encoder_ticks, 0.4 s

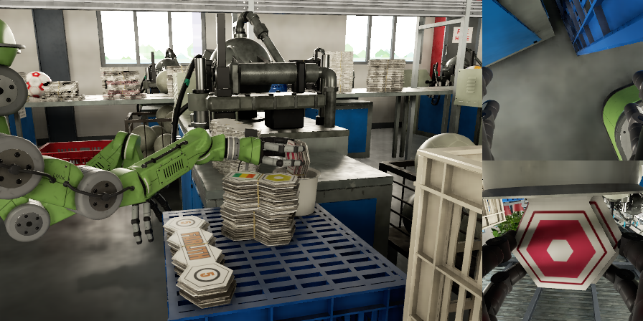R joints -39 50 -2 57 95 58 141, 782 140 762, 99 -12 -9, 12 99 1, 74, tips 19 -46 147, 18 44 147, -18 44 147, -18 -46 147. L joints 23 -17 28 115 130 150 166, 411 288 526, 26 -9 -96, -42 -91 -3, 126, tips 18 74 147, 18 -74 147, -18 -74 147, -18 74 147. Torso joints 351. Camera 435 -779 969, 21 95 -23, 98 -22 -1
1604,2618,2023,2694,3123,2709,3653,74,19,-46,147,18,44,147,-18,44,147,-18,-46,147,2310,1855,2369,3355,3523,3757,3931,126,18,74,147,18,-74,147,-18,-74,147,-18,74,147,351

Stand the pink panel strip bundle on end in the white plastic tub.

1603,2620,2006,2671,3097,2694,3704,59,19,-19,142,18,-1,134,-18,-1,134,-18,1,134,2310,1855,2369,3355,3523,3756,3931,126,18,74,147,18,-74,147,-18,-74,147,-18,74,147,351
